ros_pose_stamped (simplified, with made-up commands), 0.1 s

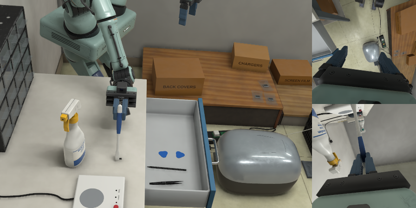R 414 -638 949, 44 -89 9, 90 45 0, 14. L 363 -3 981, 0 0 -100, 0 100 0, 94. Camera 869 -1446 1763, -30 71 -64, 89 44 8
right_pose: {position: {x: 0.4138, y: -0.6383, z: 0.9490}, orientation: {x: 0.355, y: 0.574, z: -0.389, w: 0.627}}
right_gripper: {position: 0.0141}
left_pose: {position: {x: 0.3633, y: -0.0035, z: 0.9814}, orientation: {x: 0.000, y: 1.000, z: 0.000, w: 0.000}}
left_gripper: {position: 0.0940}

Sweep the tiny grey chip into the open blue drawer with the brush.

right_pose: {position: {x: 0.4411, y: -0.6249, z: 0.9490}, orientation: {x: 0.355, y: 0.574, z: -0.389, w: 0.627}}
right_gripper: {position: 0.0004}
left_pose: {position: {x: 0.3634, y: -0.0034, z: 0.9814}, orientation: {x: 0.000, y: 1.000, z: 0.000, w: 0.000}}
